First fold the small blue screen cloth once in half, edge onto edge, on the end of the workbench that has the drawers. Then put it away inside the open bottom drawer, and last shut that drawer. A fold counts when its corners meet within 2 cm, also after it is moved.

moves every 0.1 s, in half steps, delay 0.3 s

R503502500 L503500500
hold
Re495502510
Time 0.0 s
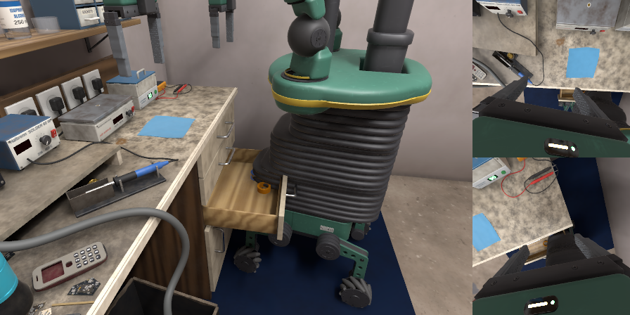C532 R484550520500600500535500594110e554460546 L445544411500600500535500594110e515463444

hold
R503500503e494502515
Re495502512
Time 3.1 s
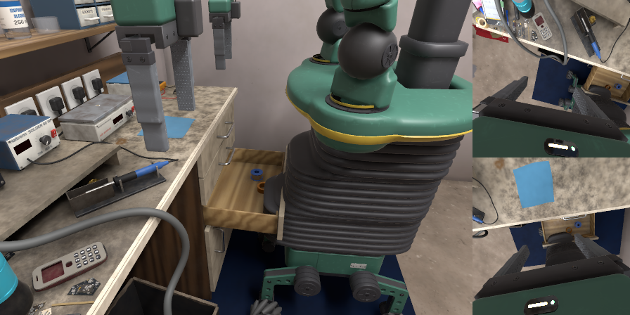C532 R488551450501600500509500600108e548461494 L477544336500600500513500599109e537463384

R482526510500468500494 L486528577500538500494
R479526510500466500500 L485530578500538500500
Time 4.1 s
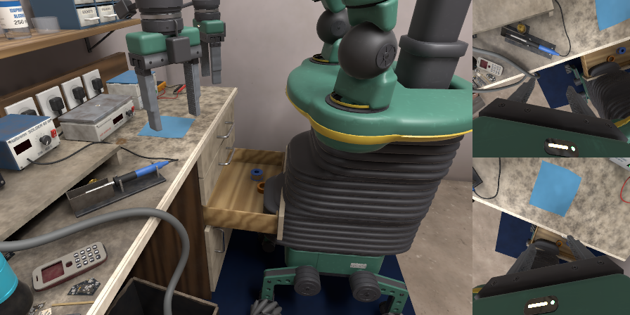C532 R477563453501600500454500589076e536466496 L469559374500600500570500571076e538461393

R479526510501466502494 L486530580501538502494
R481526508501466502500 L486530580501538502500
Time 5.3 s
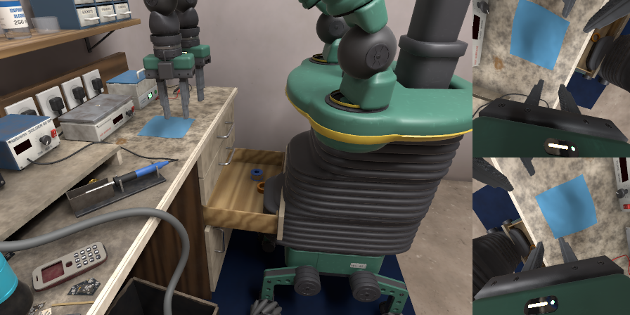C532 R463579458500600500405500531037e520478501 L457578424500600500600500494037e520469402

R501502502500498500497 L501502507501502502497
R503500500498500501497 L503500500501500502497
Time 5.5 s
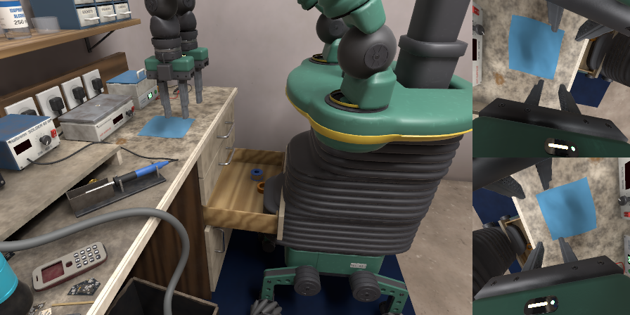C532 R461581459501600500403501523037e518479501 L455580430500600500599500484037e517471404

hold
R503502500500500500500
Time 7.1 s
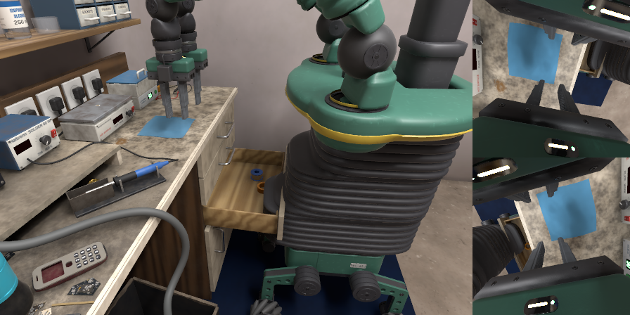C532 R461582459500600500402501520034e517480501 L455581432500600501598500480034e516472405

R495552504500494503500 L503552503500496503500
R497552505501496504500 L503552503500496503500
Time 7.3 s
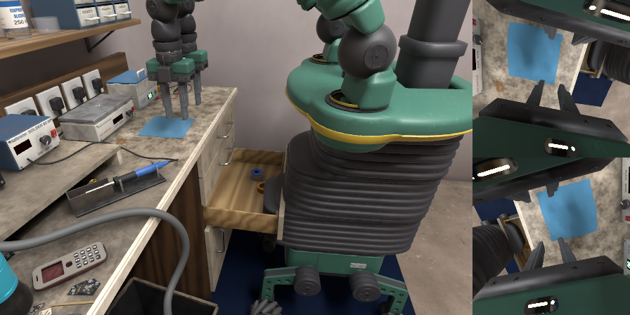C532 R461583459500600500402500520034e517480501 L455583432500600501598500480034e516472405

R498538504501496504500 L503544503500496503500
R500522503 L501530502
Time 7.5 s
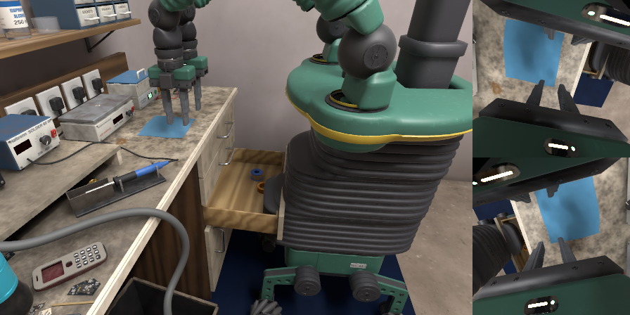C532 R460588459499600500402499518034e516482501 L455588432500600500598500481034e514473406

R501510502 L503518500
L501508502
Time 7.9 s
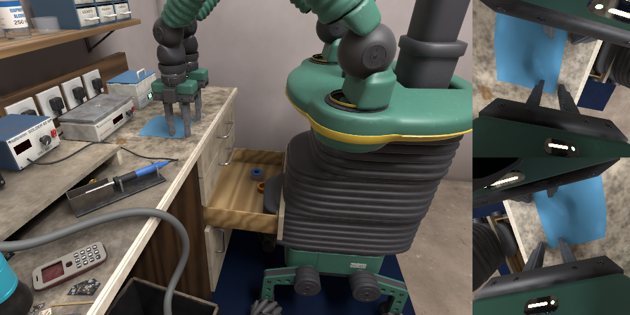C532 R460595460498600500401498516034e513485500 L455596433498600500599502484034e510477407

R500508500
R500508500 L501506502
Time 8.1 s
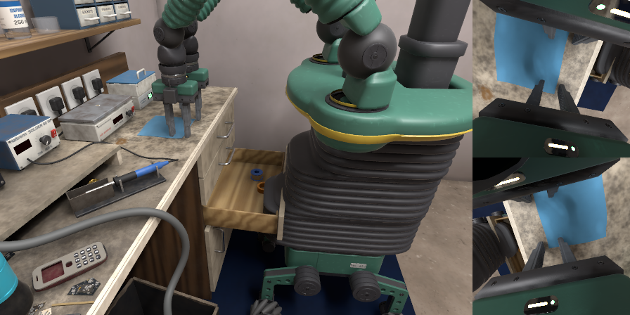C532 R460595460498600500401498516034e513485500 L455596433498600500599502484034e510477407

R500508500
hold
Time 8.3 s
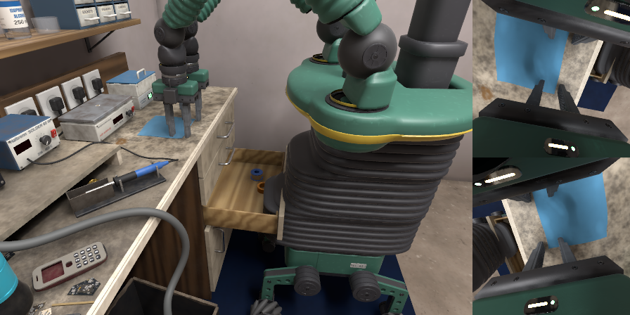C532 R460596460498600500401498516034e513485500 L455596433497600500599503484034e510477407

hold
R500508500500500500494 L500506500499500498494
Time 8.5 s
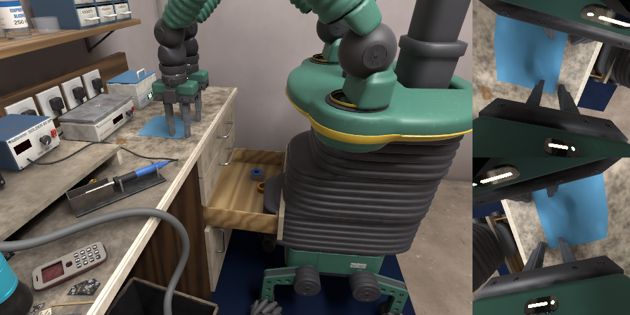C532 R460596460497600500401497516034e513485500 L455596433497600500599503484034e510477407

R497506503 L498506501
R496506501499500498494 L496506501500500497494
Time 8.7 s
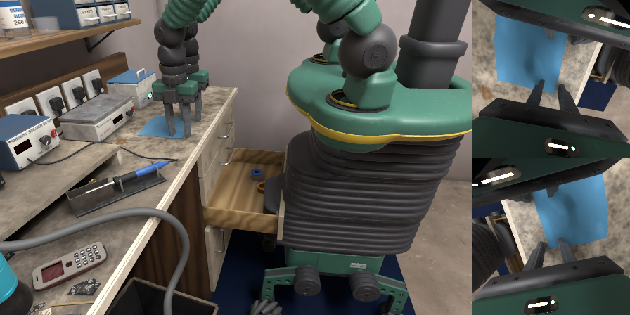C532 R460596460497600501401497516034e513485500 L455596433497600500599503484034e510477407

R494506502 L494506502
R496508501499500498492 L496506501500500500492
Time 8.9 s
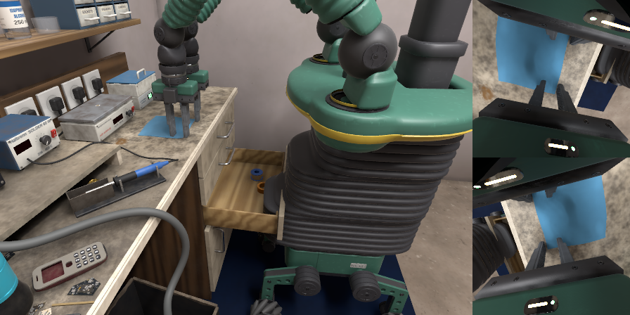C532 R459596460497600501401497516028e513485500 L455596433497600499599503484028e510477407

R494506502 L496506501
R497506503502500499497 L496508501500500500497
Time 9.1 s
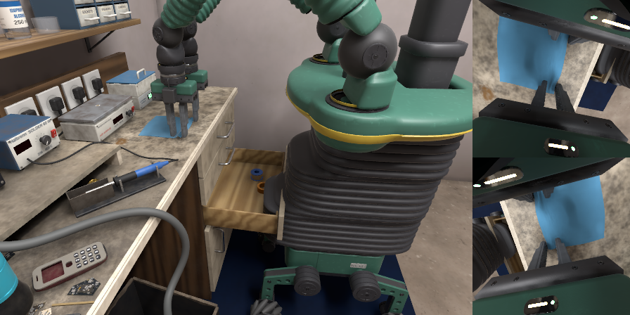C532 R459596460497600500401497516022e512486500 L454596433498600500599502484022e509477407

R494508502 L494506500
R496506501500500500497 L496508501502502499497
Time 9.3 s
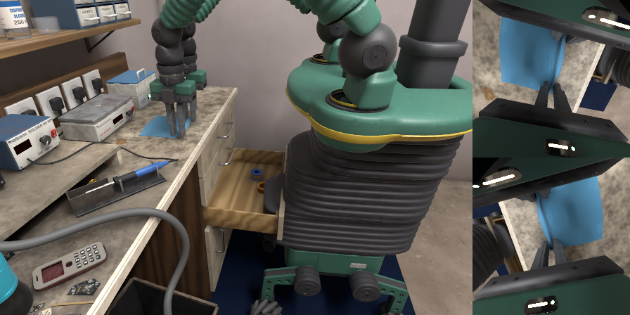C532 R458596460497600500401497516014e512486500 L454596433497600500599503484014e509478408

R496506501 L496508501
R496508501500500500497 L497506500499500498497
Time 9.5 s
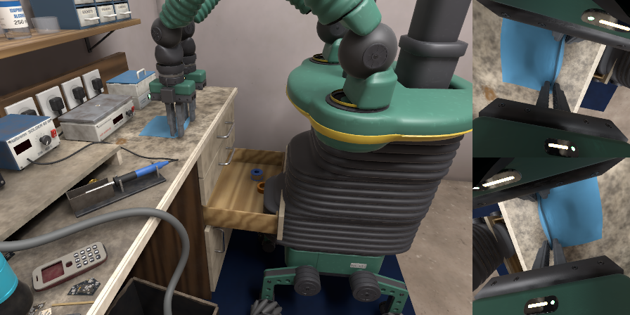C532 R458596460498600501401498516011e512487500 L453596433497600500599503484011e509478408

L496506501
R497506503 L496506501
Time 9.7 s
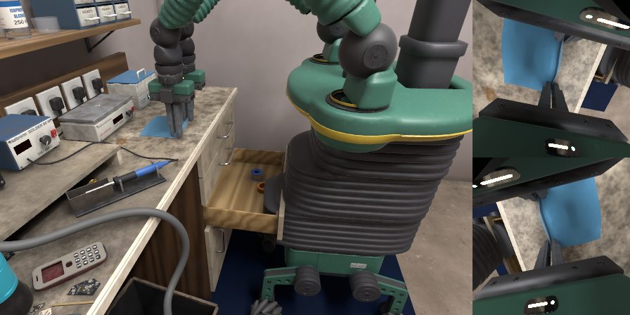C532 R457596460497600501401497516006e511487500 L453596433498600500599502484006e509478407

R497506503 L496508501
R498508501
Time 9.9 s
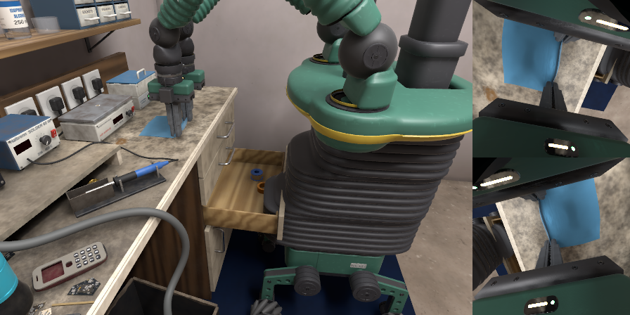C532 R456596460497600501401497516003e511487500 L452596433498600499599502484003e508479407

R498508501 L497506500
hold
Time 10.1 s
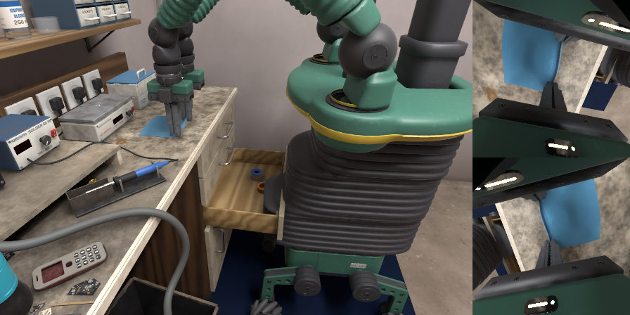C532 R456596461497600501401497516003e511487500 L452596434498600499599502484003e508479408

hold
hold
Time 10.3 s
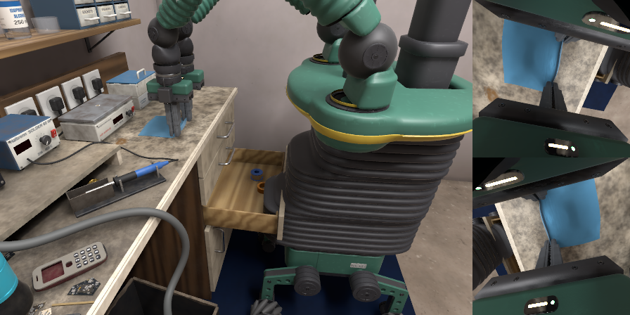C532 R456596461497600501401497516003e511487500 L452596434498600499599502484003e508479408

R493492501 L493490501
R483474504 L481474503
R468458506 L468458506
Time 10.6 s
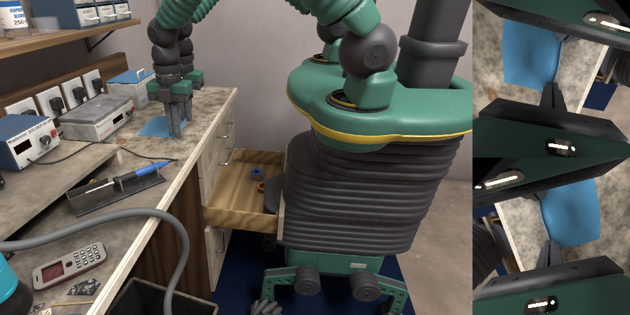C532 R456596461497600501401497516003e511488500 L451596434498600499599502484003e508479408

R457454508 L457454508
R442468512 L442468512
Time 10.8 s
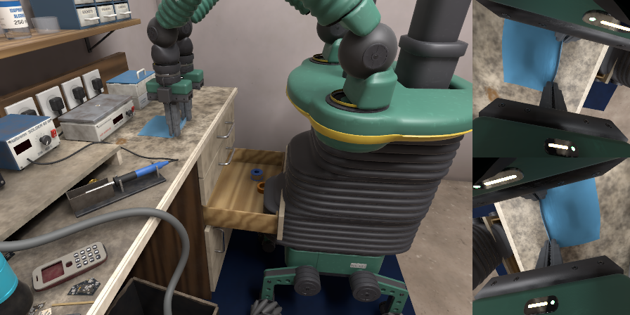C532 R455596461497600501401497516003e511488500 L451595434498600499599502484002e508479408

R431488514 L431488514
R429504515 L429504513
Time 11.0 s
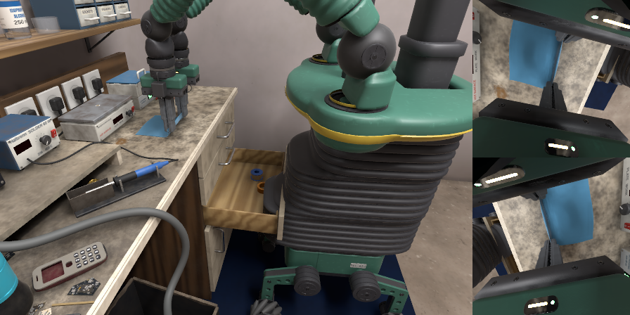C532 R452591461497600501401497516003e511487500 L447591434498600499599502484002e508479407

R436514515 L435514513
R454524510 L453524513
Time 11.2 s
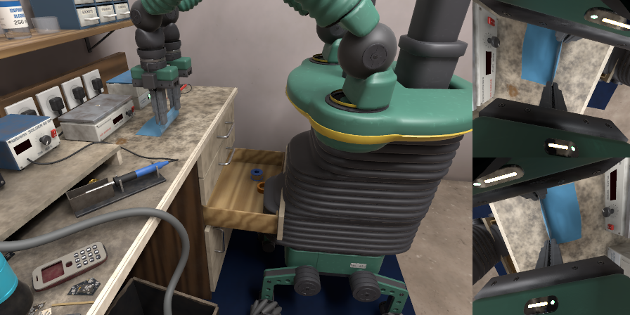C532 R446587462498600501401498516003e509490500 L441586435498600500599502484002e505481408

R468532509 L469532510
R480534507 L480534507
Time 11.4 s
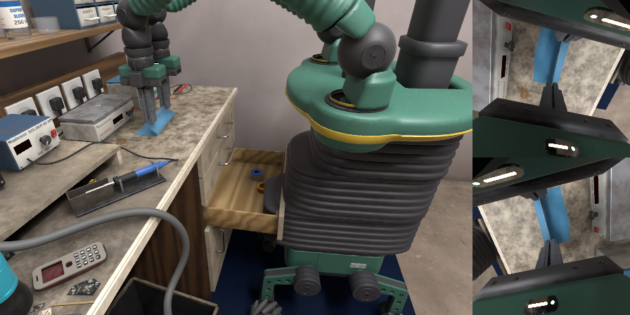C532 R437587464498600501401498516003e505496498 L433587436499600499599501484002e501487409

R485530507498500501519 L485530504501500502520
R493516504 L494518502
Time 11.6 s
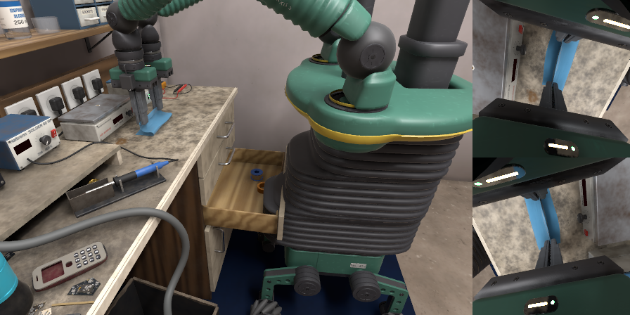C532 R432589465498600501401498516003e502502497 L427589438499600499599501484002e497493411

R498504501500500500525 L501504502501500502527
R503494500 L503496500
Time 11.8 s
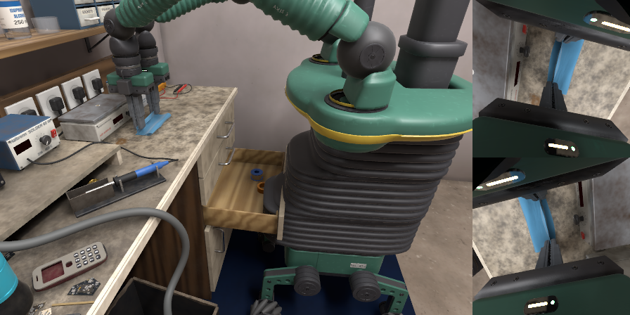C532 R429593465498600501401498516003e501506496 L425593438499600499599501484002e495497412

R503490500 L503490500
R503484500 L501482502
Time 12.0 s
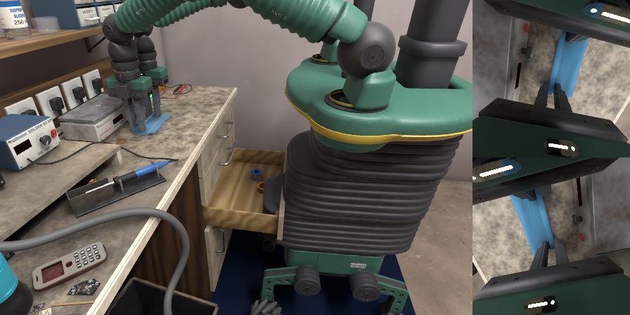C532 R428595466498600500401498516022e500508496 L423595439498600500599501484022e494499412

R504474499 L503474500
R514464498 L514464498
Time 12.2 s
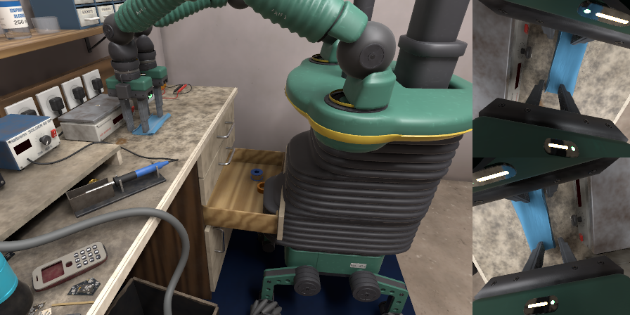C532 R428594466498600500401498516035e500509495 L424594439498600500599502484035e494499412

R527460498 L527460495
R540464495 L539464493
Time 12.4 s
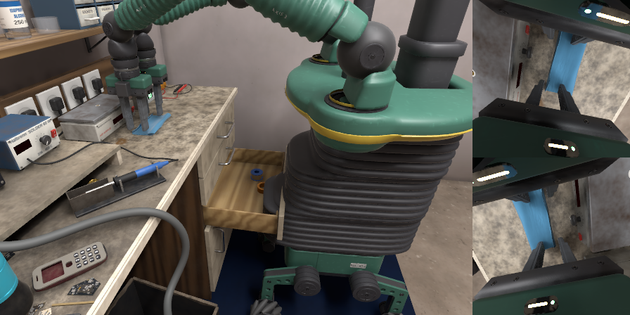C532 R428593466498600500401498516035e500508495 L423593439498600500599502484035e494498412

R546474493 L546476493
R540488492500500500500 L542488494
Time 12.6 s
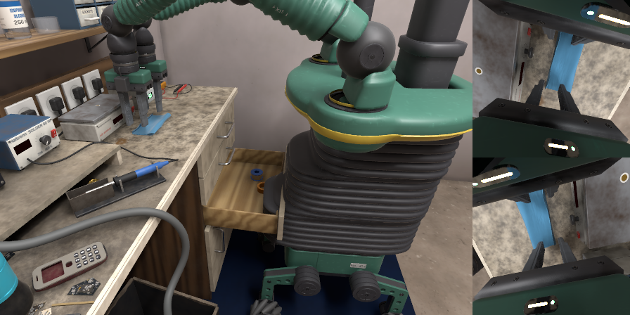C532 R429589466498600500401498516035e501505496 L424589439498600500599502484035e496495412

R530498495 L530496495
R517500499 L514500498499500498500
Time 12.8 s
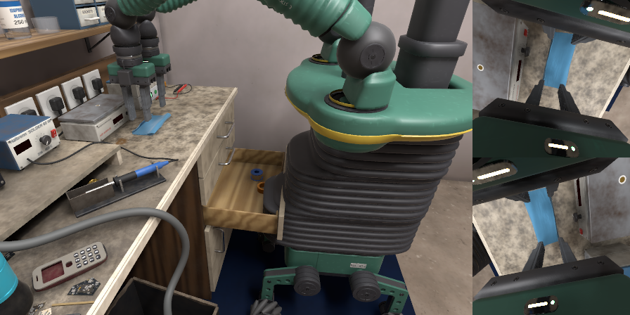C532 R433585465498600500401498516035e504499497 L428585438498600500599502484035e499490410

hold
hold
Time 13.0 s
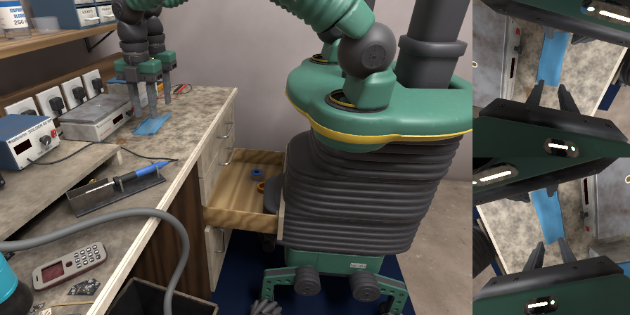C532 R437583464497600501401497516035e506494498 L433583437497600500599503484035e502486409

L503502500
hold
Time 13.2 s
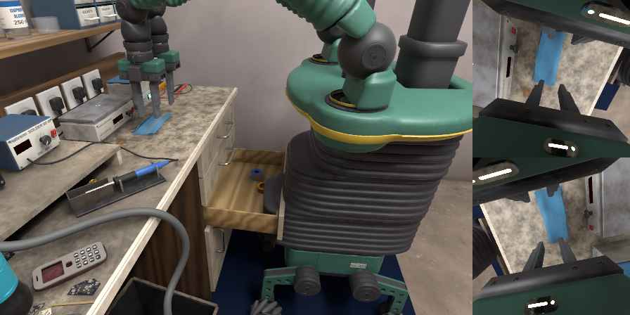C532 R439583464498600501401498516035e507493499 L434583437498600500599502484035e503484409

R503504500 L503504500
R501518502 L501518502501498502500
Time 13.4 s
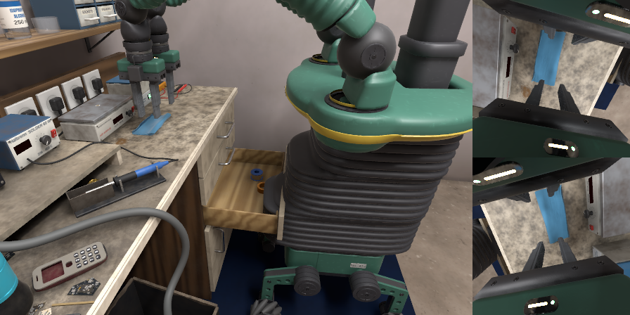C532 R439583464498600500401498516035e507493499 L434583437498600500599502484035e503485409

R498534501500498503500 L501534502500498503500
R498546501 L503546500500498503500
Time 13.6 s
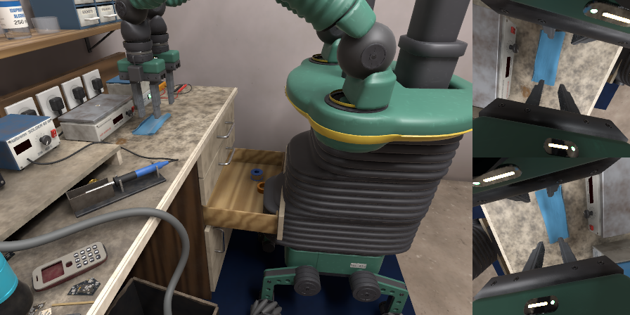C532 R439583464498600500401498516035e507493499 L435583437498600500599502484035e503485409

R500552503501496504500 L503552500501498504500
R500548503 L503548500501496504500
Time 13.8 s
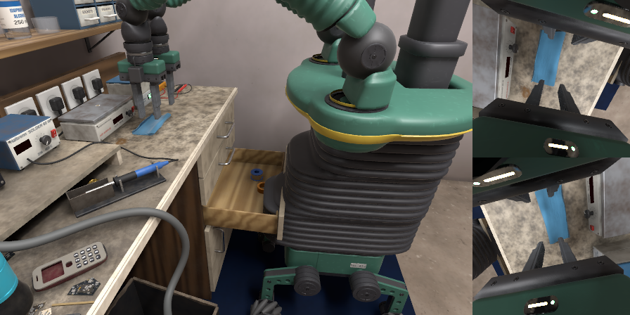C532 R439584464498600500401498516035e507493499 L435584437498600500599502484035e502485409

R500538500500498503500 L504538499
R500524500 L503522500
